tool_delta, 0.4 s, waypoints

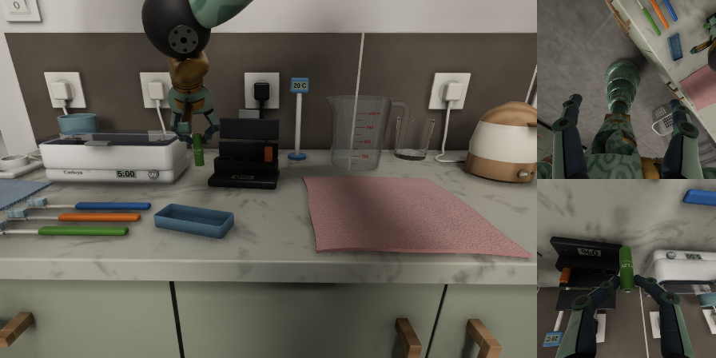R -107 96 426, -9 82 57, -99 -1 -14, 10, tips 0 -10 97, 0 11 97. L -204 -156 159, 0 100 0, 72 0 70, 83, tips 0 50 96, 0 -49 97. Camera 196, 0 35 94, 100 0 0

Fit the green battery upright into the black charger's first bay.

R441470545502499500490t500507498i500490496 L500500500500500500500
